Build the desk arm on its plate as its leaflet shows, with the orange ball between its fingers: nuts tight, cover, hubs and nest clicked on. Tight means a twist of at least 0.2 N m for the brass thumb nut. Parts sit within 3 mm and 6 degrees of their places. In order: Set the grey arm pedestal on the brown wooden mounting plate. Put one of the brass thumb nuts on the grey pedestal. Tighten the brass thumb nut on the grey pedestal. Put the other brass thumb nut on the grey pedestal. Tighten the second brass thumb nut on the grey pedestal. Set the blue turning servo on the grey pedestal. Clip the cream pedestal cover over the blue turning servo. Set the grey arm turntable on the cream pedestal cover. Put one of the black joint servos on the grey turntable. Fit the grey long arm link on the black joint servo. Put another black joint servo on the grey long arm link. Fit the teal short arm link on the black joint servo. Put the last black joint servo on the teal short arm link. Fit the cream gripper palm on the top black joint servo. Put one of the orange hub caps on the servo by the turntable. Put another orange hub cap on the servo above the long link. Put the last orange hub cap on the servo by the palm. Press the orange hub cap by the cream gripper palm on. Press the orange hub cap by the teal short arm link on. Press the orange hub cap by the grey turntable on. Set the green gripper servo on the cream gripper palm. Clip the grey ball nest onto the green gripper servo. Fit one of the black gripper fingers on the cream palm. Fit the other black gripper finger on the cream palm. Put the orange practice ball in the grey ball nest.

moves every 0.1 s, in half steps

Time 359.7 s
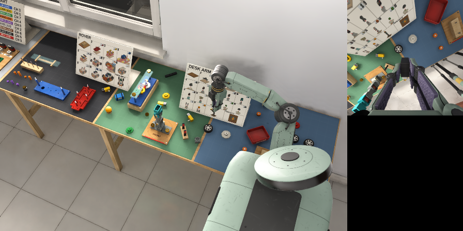C555 R545848500499600498558499418019e625812460

R398472485495476509500
R402474485497478508500
R422480485497482508500
R443484489498486505500
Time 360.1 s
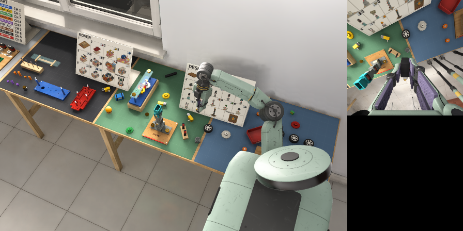C555 R526842497494600494569500428019e607812464

R470492495499492503500
hold
hold
hold
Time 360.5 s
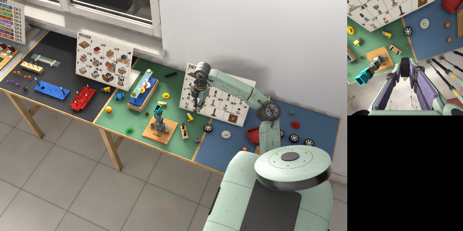C555 R524842497494600494571500430019e604812464

hold
B500504500
R500498500 B500511500
B500519500
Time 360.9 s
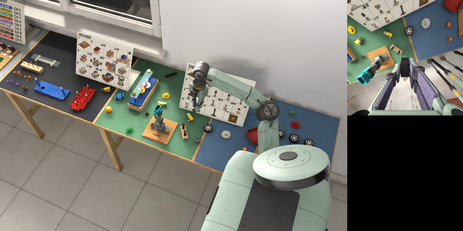C555 R521841498494600494571500430019e602812465

B500527501
B500532501
B500535500
B501537500
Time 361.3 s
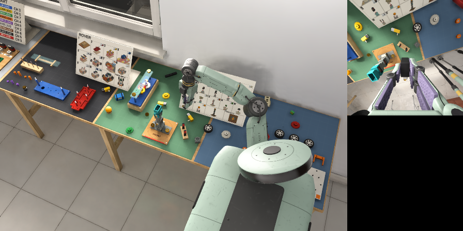C555 R508842504494600494571500430019e590812470

B501538500
B500537501
B500533501
B500527500
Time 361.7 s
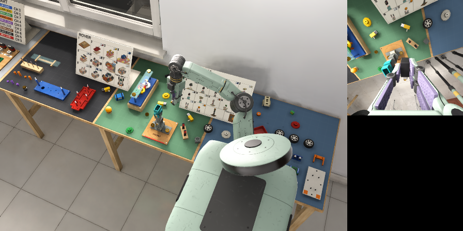C555 R493842510494600494571500430019e575812477

B500521500
B500514500
B500507500
hold
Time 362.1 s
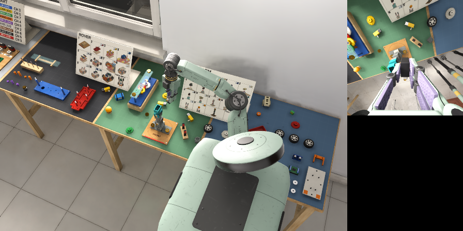C555 R488842513494600494571500430019e569812480

hold
hold
hold
R477500497501488497500
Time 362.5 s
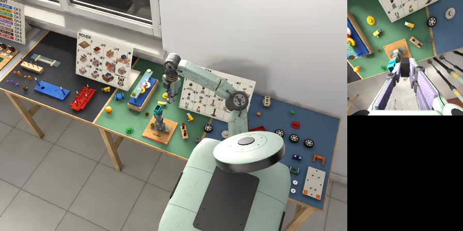C555 R488842512494600494572500431019e569812480

R454500494505478496500
R440500493507472495500
R437500494508468494500
R439508493507470497500
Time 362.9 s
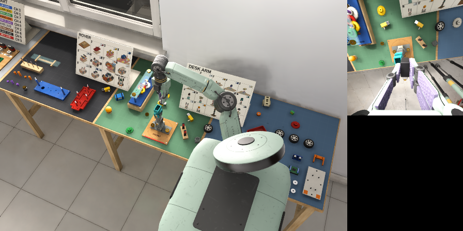C555 R475842511499600497585499448019e555812479

R445520493507474497500
R464534496506482498500
R484538498
R498526501501498502500
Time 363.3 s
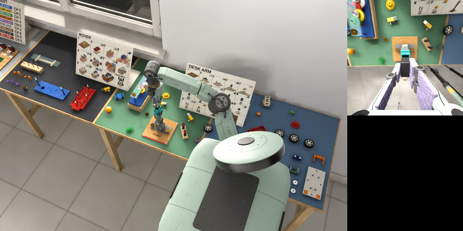C555 R469849510501600500591499458019e548815479

hold
hold
hold
R500500500
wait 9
R500508500500498500500
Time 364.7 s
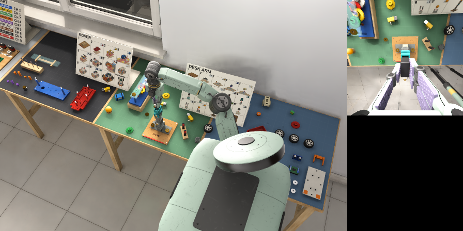C555 R469849510500600500591500458019e549815479

R503516501500496500500
R503518501
R500516500
R500516500
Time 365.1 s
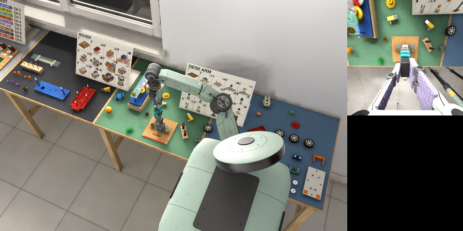C555 R469853510500600500591500459019e550817480

R500518500
R500520500
R500520500
R500514500
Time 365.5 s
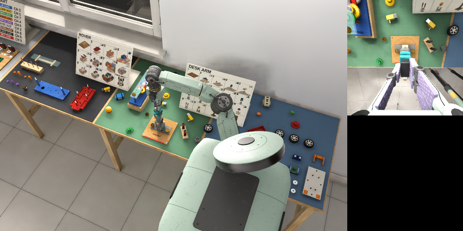C555 R469857510500600500591500459019e551819482

hold
hold
hold
R500500500500500500512
hold
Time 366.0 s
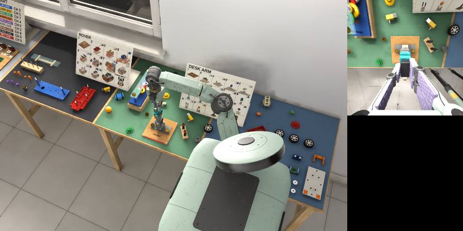C555 R469857510500600500591500459019e552819482

hold
hold
hold
hold
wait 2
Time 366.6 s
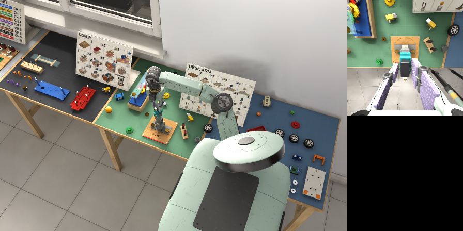C555 R469857510500600500591500459031e552819482

R500472500
R505446502500498500503
R530436505500488500500
R560446507498474501507
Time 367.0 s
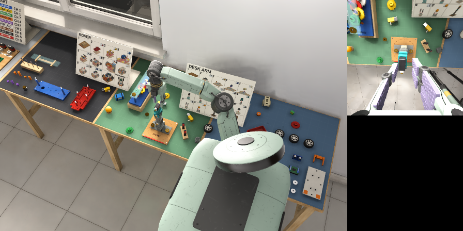C555 R474847511500600500594500466035e552815480

R586468503498462501500
R597490489498456501503
R599498471497454499500
R595500453497454499500e598514500
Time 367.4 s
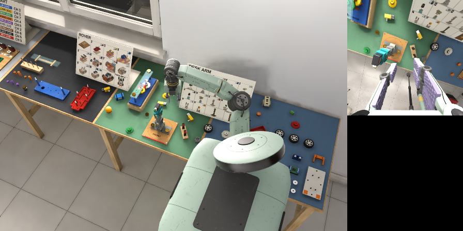C555 R494844507500600499600500498040e572814480

R591502442497454499500
R588502436495454498500
R587500433495454498500
R582500433497456497503
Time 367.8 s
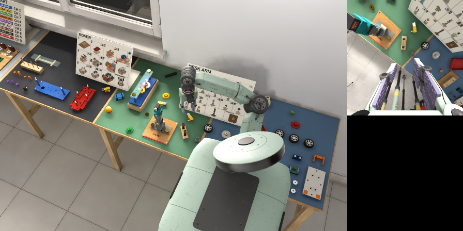C555 R513844493501600498595500532040e593817478

R584500432497456497500e581504470
R585500429497454497505e581498461
R583500430495454498500e581494450
R580502431495456498500e576502453
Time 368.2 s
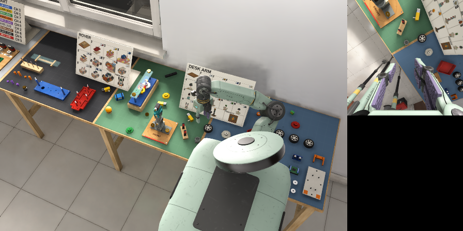C555 R532844478502600498579500562045e611818469

R583500430497456497500e577504446
R587500433497454497500e577502435
R592500441497450497500e579500421
R595500457497446497503e577504415
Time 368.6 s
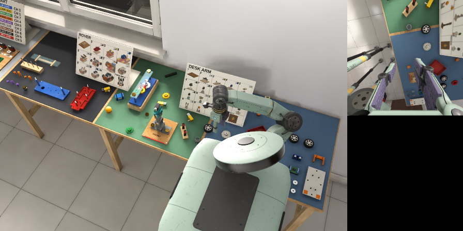C555 R551844465505600498552499586045e628818455

R595500479497442497500e568512419
R592500502496440495500e557516426
R589500532498442494500e545506427
R584500555498444496500e533498434
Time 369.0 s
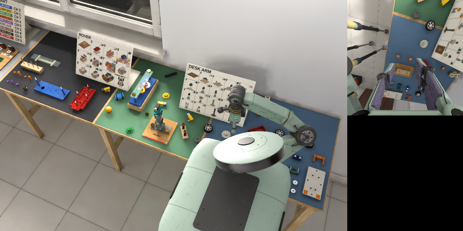C555 R571844468507600500510500599048e641821438

R575500575498448496500e519496457
R566500585501450497500e507498482
R560502590503454497500e501500497
R559502592503456497500e496486495
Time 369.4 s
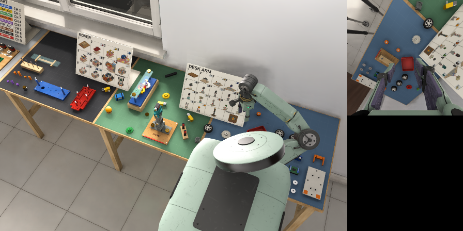C555 R585844486508600502474500597048e644821432

R557500593503456497500e491474493
R558500595503454497500e490484507
R558502595503456497500e488490514
R559502597504456498500e489498524
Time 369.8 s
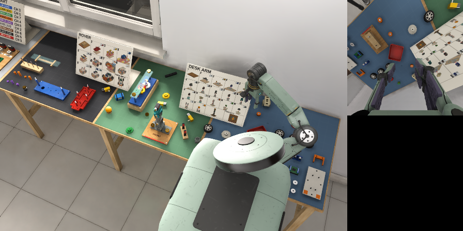C555 R598844506509600505444501583048e641818434

R560500594506454498500
R557502593506456498500
R558502595503456497500
R555502594503456497500
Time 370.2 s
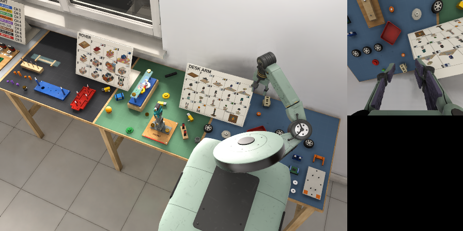C555 R611844526507599508419500559048e638821443

R555502594506456498500
R554506592506456498500
R553524588504460498500
R545544581504466498500
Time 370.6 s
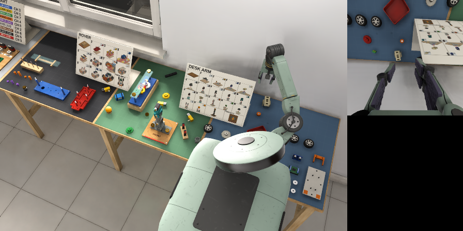C555 R622847545503599512405499531048e631823455

R532568560506478498500
R516582539503488497500
R508588523
R502584514502500499500
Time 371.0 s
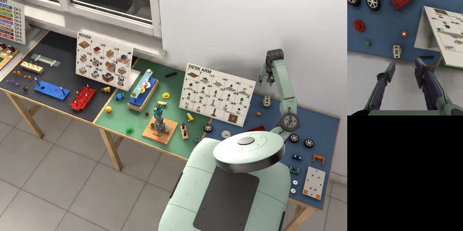C555 R626865552503599513403500523048e631832459

R503582512
R503580512
R503580512
R503580512
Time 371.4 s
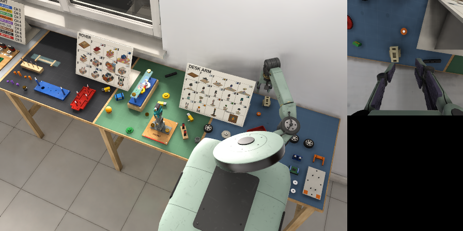C555 R627882555503599513403500523048e634841459

R502578510
R502578510
R502570510
R501556508
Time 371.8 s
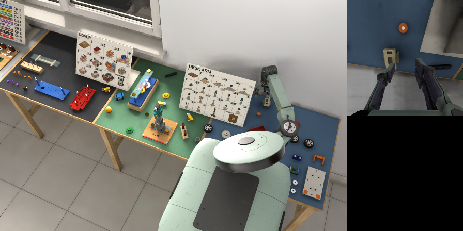C555 R627898557503599513403500523048e634849460

R502528504
R500510500
hold
hold
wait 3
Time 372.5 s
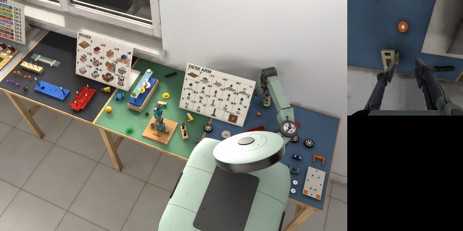C555 R627901557503599513403500523048e635851460

R518504497
R540510492
R550514490
R548518490
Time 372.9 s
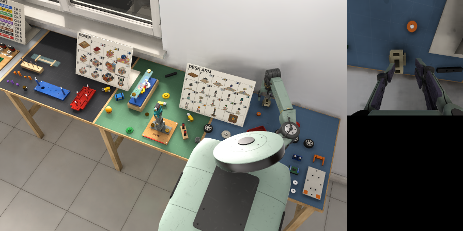C555 R634902556503599513403500523048e636852458

R530526494
R512534497
R500524500
hold
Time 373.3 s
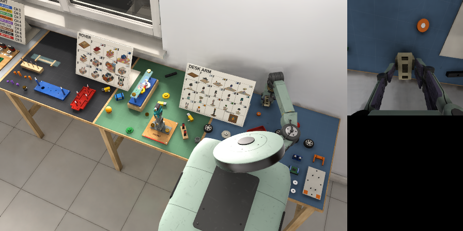C555 R638908555503599513403500523048e637854457

hold
R502500499500500500472
hold
R500500500
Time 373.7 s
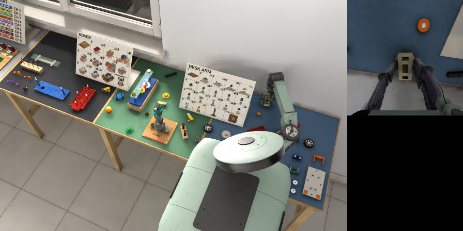C555 R638908555503599513403500523041e637855457

hold
hold
hold
hold
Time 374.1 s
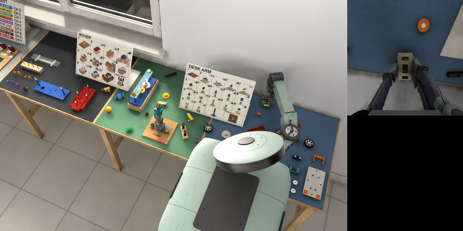C555 R638908555503599513403500523032e637855457

hold
hold
hold
R498474496
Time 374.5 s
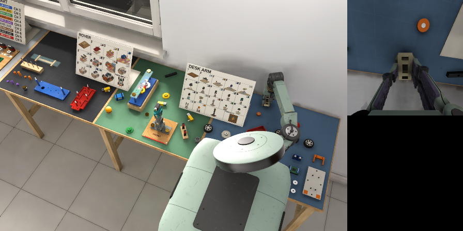C555 R638908555503599513403500523031e637854457

R499446492e503480497
R499418487
R499406487
R496400486
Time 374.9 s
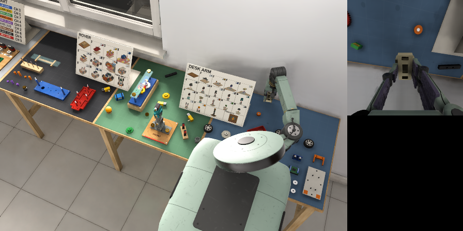C555 R638892553503599514403500523031e638847455

R495400487
R496400486500500500500
R496400486
R496400486
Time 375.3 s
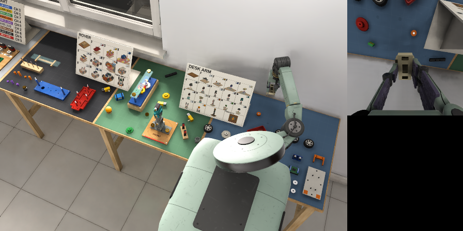C555 R637870550503599514403500523031e636836455

R494398485
R490402481500498500500
R479410472500494500500
R458434457499490498500
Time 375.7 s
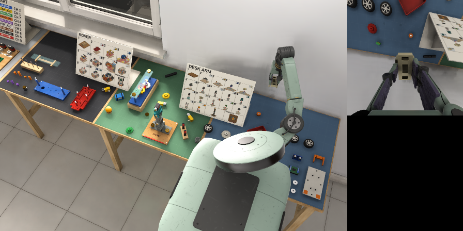C555 R634849545503599514402500521031e633825454

R437458444500486500500
R427480435498484501500
R424494434496482502500e525510466
R420500434498480501500
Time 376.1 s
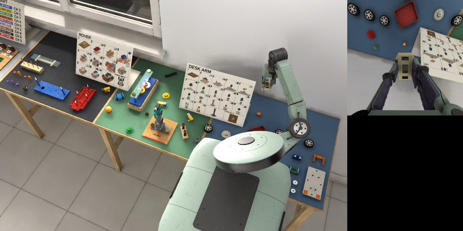C555 R619843532502599515400501510031e638823445

R420500434499480503500
R419498432499480503500
R420500434497482503500
R421502436496482502500
